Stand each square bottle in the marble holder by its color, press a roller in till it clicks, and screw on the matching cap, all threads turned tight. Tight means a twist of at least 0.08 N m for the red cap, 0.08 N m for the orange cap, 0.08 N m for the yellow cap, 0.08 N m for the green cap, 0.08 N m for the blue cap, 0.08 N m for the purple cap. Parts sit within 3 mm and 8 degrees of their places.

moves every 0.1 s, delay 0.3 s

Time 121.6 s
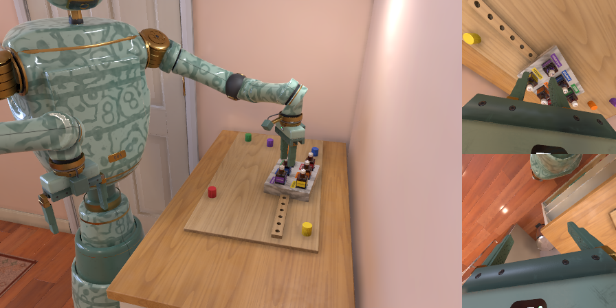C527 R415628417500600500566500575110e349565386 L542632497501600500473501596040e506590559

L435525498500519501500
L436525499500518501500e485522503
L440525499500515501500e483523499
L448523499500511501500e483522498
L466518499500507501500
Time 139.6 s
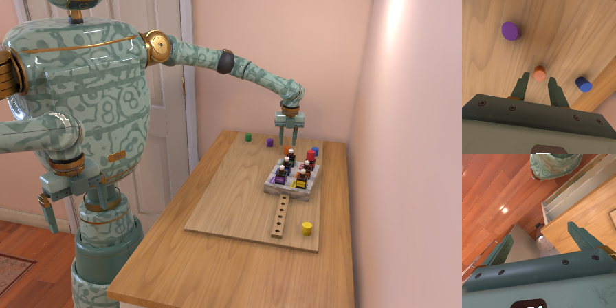C527 R415628417500600500566500575110e349565386 L558653572500600500600500494039e495577600

hold
L500501500
hold
L500500500500500500485
hold
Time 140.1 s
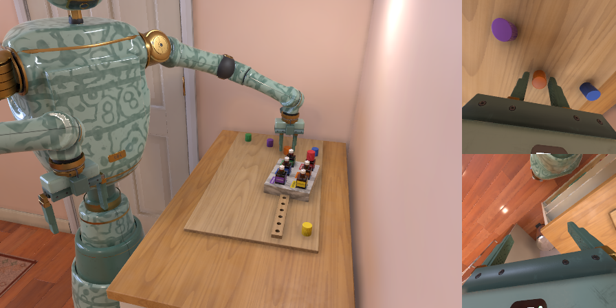C527 R415628417500600500566500575110e349565386 L558660572500600500600500493039e495582598

hold
L499499500500500500496
hold
hold
L500500501
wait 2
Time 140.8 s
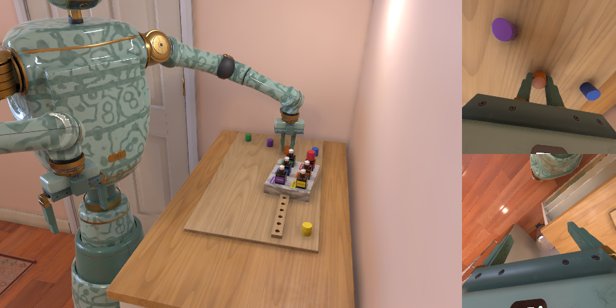C527 R415628417500600500566500575110e349565386 L558660572500600500600500493026e495582598

hold
L501483493500487500500
L502466485500473500500
L503459474500462500500
L503462464500456500500
L504464458500452500500
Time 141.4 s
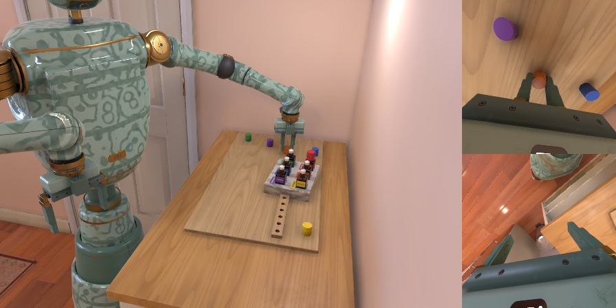C527 R415628417500600500566500575110e349565386 L559658572500600500600500500026e495581598

L505464457500451500500
L505465456500450500500
L505467455500451500500
L505477451500451500500
L505487447500451500500
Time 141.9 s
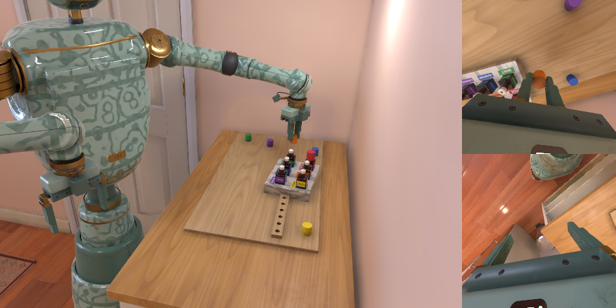C527 R415628417500600500566500575110e349565386 L561637553500600500570500571026e500578593

L506495445500450499500
L506501447500451499500
L505511455500456499500
L503518467500463499500
L502518482500474499500
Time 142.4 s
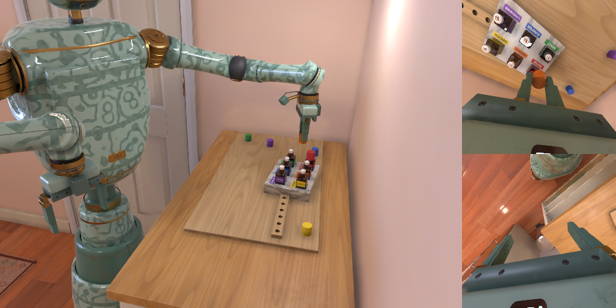C527 R415628417500600500566500575110e349565386 L564627527500600500489500599026e508578573

L501512495500487499500
L499506500499495500500
hold
L500500501500500500500
hold
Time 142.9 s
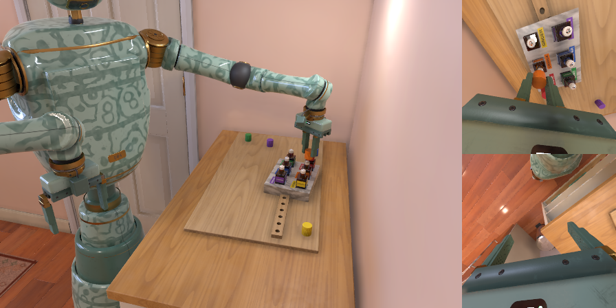C527 R415628416500600500566500575110e349565386 L566634512500600500436500577026e510580558

hold
L499505501
L498510501500496500500
L498512501500478500500
L499510500500458499500
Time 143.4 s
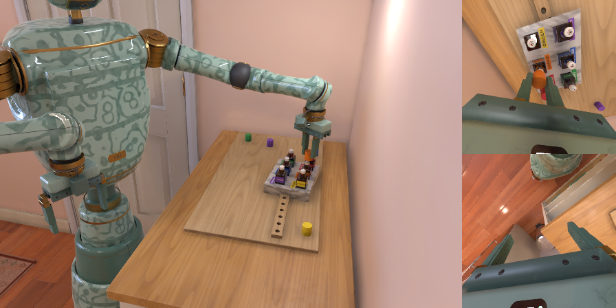C527 R415628416500600500566500575110e349565386 L566634512500600500436500577026e510580558

L500507500500448499500
L500504500500449499500
L500502500500468500500
L500500501500488500500
hold
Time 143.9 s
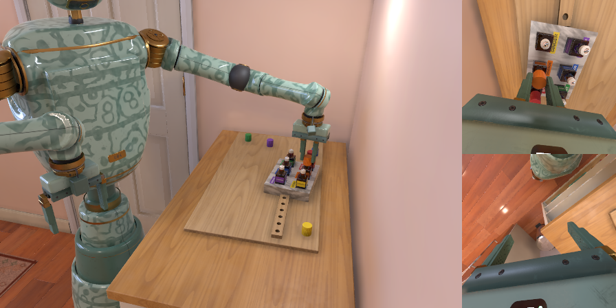C527 R415628417500600500566500575110e349565386 L566639512500600500406500535026e509582558

L499499500
L499500500500500500500
hold
hold
L500499500
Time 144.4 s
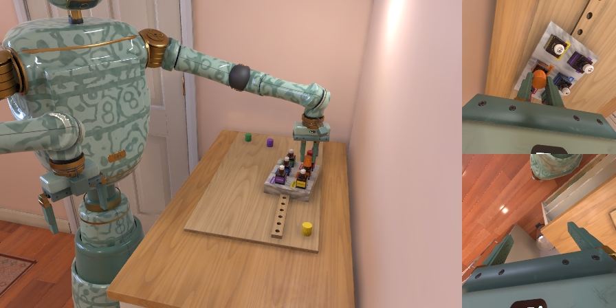C527 R415628417500600500566500575110e349565386 L566640512500600500400500508026e509582558

L500501500500513500507
L500504500500536500500
L499505500500554500500
L499502500500560501500
L499502501500561501500
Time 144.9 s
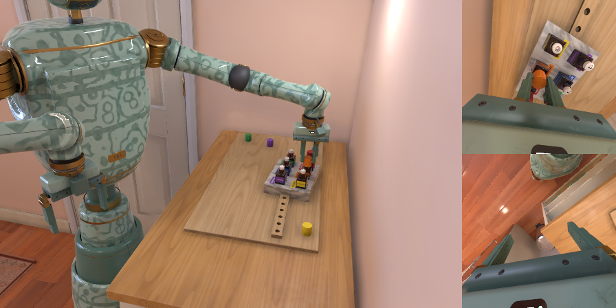C527 R415628417500600500566500575110e349565386 L566641512500600500402500521026e509582558

L500502501500560501500
L500502501500561501500
L500502501501561501500
L499502500501561500500
L499502501501561500500
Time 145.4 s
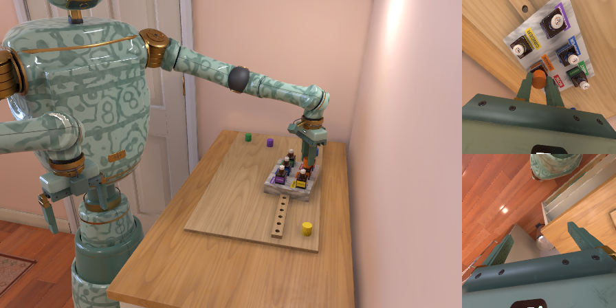C527 R415628416500600500566500575110e349565386 L566641512500600499483501599026e508584557

L500502501500561501500
L500501501500561501500
L500501500501561500500
L500501500501561500500
L500501501500561500500
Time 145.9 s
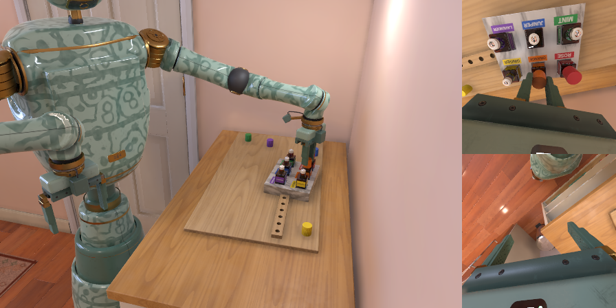C527 R415628417500600500566500575110e349565386 L566641512500600499581501559026e508585557

L500501501500560500500
L500501500500561500500
L500501500500561500500
L500501500500561500500
L500501500500561500500
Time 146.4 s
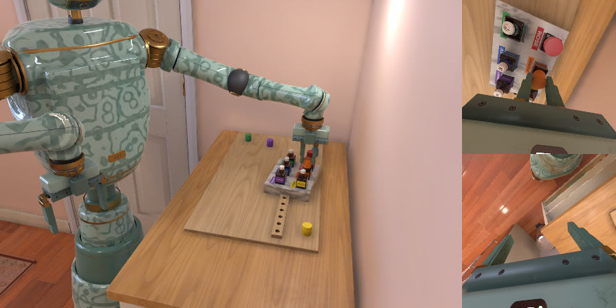C527 R415628417500600500566500575110e349565386 L566641512500600500593500464026e508586557

L500501500500560500500
L500501500500560500500e501498500
L500501500500561500500
L500501500500561500500
L500501500500561500500
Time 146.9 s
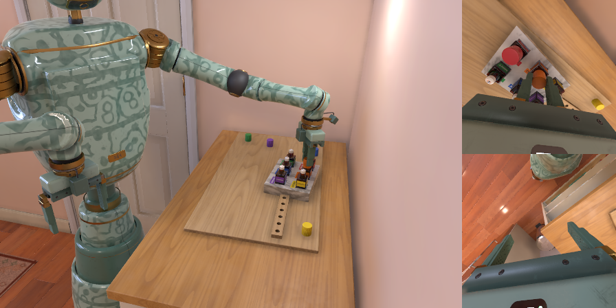C527 R415628417500600500566500575110e349565386 L566642512500600500510500400026e508586556

L500501500500561500500
L500501500500548500500
L500501500500524500500
hold
hold
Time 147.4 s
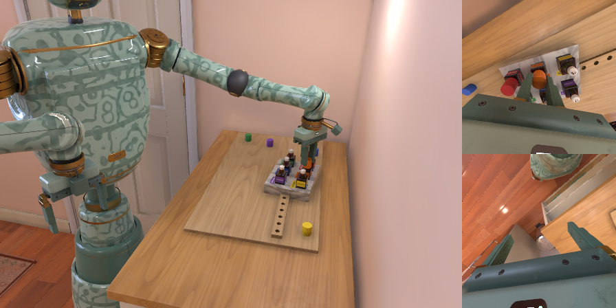C527 R415628417500600500566500575110e349565386 L566642512500600500416500446026e507586556

hold
L500501500500500500510
hold
hold
hold
L500499500500487500500
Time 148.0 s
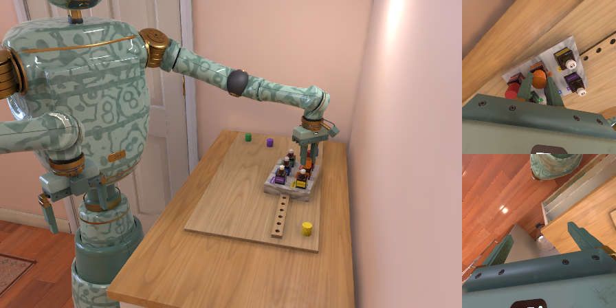C527 R415628417500600500566500575110e349565386 L566642512500600500410500457032e507586556

L500498500500466500500
L500497500501450500500
L500498501501445499500
L499499500500443499500
L499500501500444499500
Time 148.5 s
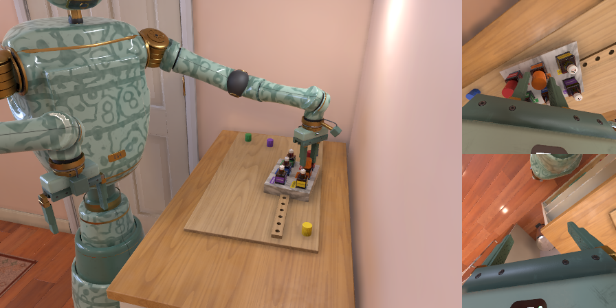C527 R415628417500600500566500575110e349565386 L566642512500600500422500438036e507586556

L500499500500444500500
L500499500500444500500
L500499500500444499500
L499500501500443499500
L499500500500444500500e501497502
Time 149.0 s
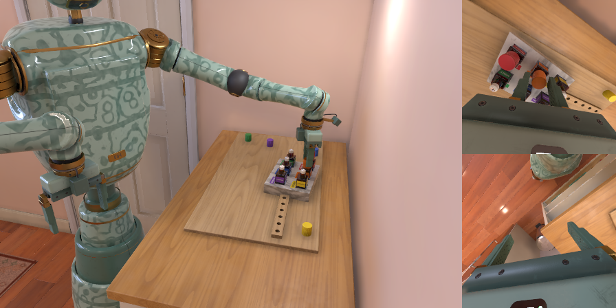C527 R415628417500600500566500575110e349565386 L566642512500600500512500401036e508586556

L500500500500444500500
L500499500500444500500
L499499500500444500500
L500499501500444499500
L500500501500443499500
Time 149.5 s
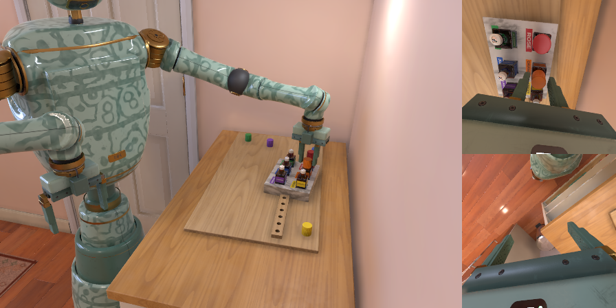C527 R415628417500600500566500575110e349565386 L566642512500600500591500458036e508585556

L500500500500444500500
L499500500500444500500
L499499500500444500500
L500499501500444500500
L500499501500444499500
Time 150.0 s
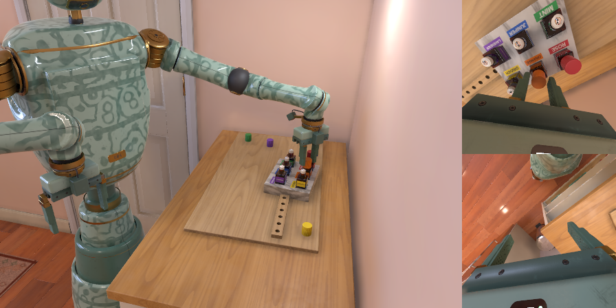C527 R415628417500600500566500575110e349565386 L566642512500600500583500556036e508585557

L500500500500444499500
L499500500500456500487
L499499500500477500500
hold
hold
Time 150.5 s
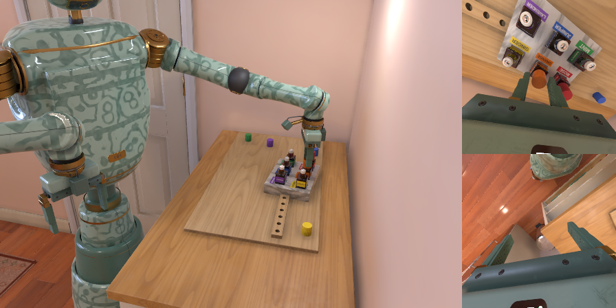C527 R415628417500600500566500575110e349565386 L566642512500600500496500600036e508584557

L500500500500514500496
L500500500500537501500
L500500500500554501500
L500501500500560501500
L499500501500559500500e501499501
